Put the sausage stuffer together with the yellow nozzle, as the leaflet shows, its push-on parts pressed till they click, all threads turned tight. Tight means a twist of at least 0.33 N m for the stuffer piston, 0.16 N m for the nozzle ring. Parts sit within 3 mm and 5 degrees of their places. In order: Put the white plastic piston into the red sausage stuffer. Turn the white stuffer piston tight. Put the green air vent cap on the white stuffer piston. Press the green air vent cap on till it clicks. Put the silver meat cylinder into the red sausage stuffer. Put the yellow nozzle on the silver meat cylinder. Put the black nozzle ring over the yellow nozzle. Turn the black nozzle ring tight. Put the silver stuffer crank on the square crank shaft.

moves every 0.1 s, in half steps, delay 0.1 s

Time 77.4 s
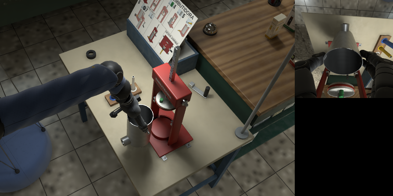C555 R498788424525596514449500586101t500436677i515555678m485561678e400668344

hold
R498488504
R499488506
hold
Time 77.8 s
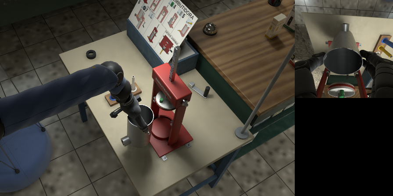C555 R499788424525596515450500586101t500436677i515555678m485561678e400668344

hold
hold
R522492516500500498500
R547494530
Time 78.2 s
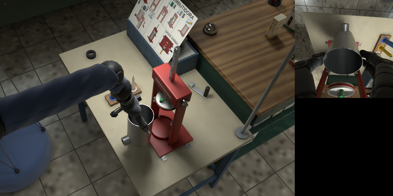C555 R499788424525596515450500586101t500436677i515555678m485561678e400668344

R556494539498498498500
R554492539e541506555
R547494536e537508551
R541496531e532512543
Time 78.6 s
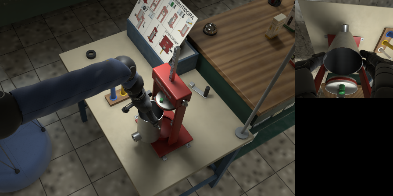C555 R511789431525596514449501586100t500436677i515555679m485561678e409670355

R532500523e527516536
R522502518e520516526
R509500509e511514511
Re504506504
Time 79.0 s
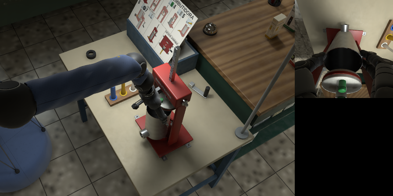C555 R520791436525596514449501586100t500436677i515555679m485561678e415672363

hold
R494488503
hold
hold
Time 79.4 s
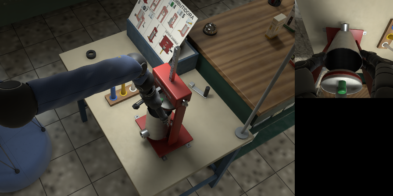C555 R520791437526596514449501586100t500436677i515555678m485561678e415672363

R498500502t500518500i500486499m500485500
R498502500t500501500i500500501m500499500
R498496500t500499500i500501500m500501500
Rt500498500i500502500m500502500
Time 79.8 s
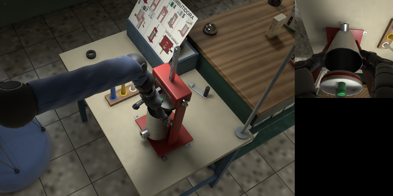C555 R520792437526596514449502586102t500435677i515556679m485562679e415672363

Rt500497500i500503500m500503500
Rt500493500i500511500m500508500
Rt500491499i500517499m500513499
Rt500494499i500512499m500508499
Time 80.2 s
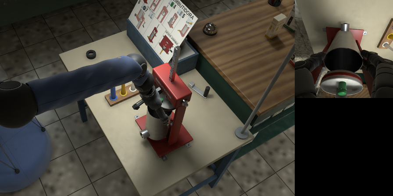C555 R520792436526596514449501586111t500431677i515561679m485567679e415673363

Rt500498500i500505499m500501500
R492500501m500498500
R471518491
R450538484502500500500e485520463
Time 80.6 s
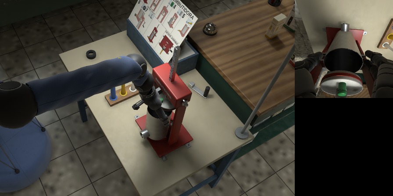C555 R520792436526596514449501586125t500425677i515573678m485573678e415673362

R437554493e487526465
R430562508
R430566524
R433566534
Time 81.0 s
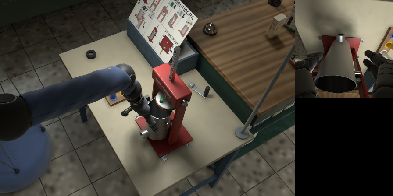C555 R507804435526595515449501586125t500425677i515572678m485573678e412677355

R453554534
R479538532e515540509
R504520528e517544513
R524506526e518532519
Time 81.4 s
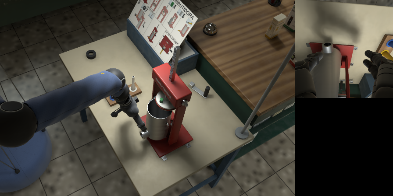C555 R498817443526595515449501586125t500425677i515573678m485573678e414685355

R532500525
R537498527t500501500
R537500527500498500500
R533498527
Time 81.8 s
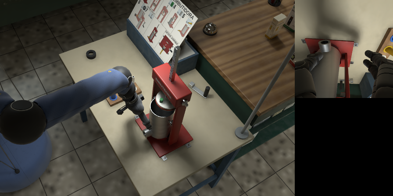C555 R505818447526596514449501586125t500425677i515573678m485573678e418689361

R520498516
R500494502
R462484477
R426474454e455482428
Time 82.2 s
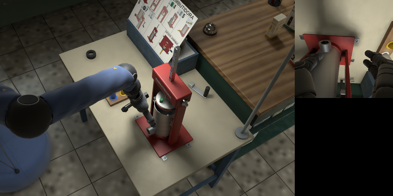C555 R508818450526596514450501587124t500426677i515573678m485573678e420690364

R441476463e465482447
Re491498485
R496498502
hold
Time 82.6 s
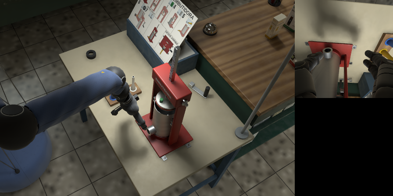C555 R498815444526595515449501586124t500426677i515573678m485573678e414687355

hold
hold
R496494498
R496494498
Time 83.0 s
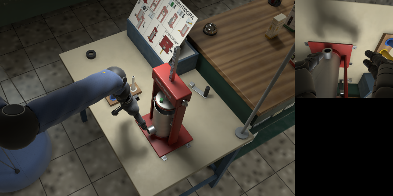C555 R498815444526595515449500586124t500426677i515573678m485573678e414687355

R496496498
hold
R498498502
hold
